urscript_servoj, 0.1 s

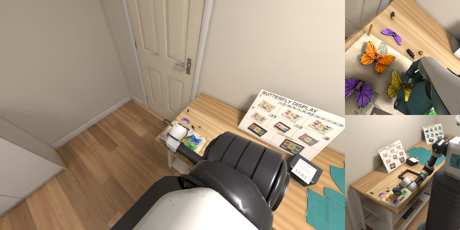R joints -16 19 107 -15 -91 93, 285 -414 28, 2 6 -100, 5 -100 -6, 6, tips 18 32 106, 18 61 108, 6 44 65, -10 42 58, -22 41 52. Torso joints 439. Base. Head -46 49. Camera 45 -61 739, 46 -47 -75, -72 -70 0
servoj([-0.2760, 0.3317, 1.8727, -0.2670, -1.5834, 1.6197])
rq_move(240)
set_thumb([0.018, 0.032, 0.106])
set_index([0.018, 0.061, 0.108])
set_middle([0.006, 0.044, 0.065])
set_ring([-0.010, 0.042, 0.058])
set_little([-0.022, 0.041, 0.052])
set_torso([0.439])
set_base([0.000, 0.000, 0.0000])
set_head([-0.7995, 0.8488])

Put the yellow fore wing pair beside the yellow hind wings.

servoj([-0.2756, 0.3309, 1.8727, -0.2679, -1.5833, 1.6193])
rq_move(255)
set_thumb([0.018, 0.034, 0.105])
set_index([0.019, 0.057, 0.106])
set_ring([-0.011, 0.042, 0.058])
set_little([-0.021, 0.040, 0.053])
set_base([0.000, 0.000, 0.0002])
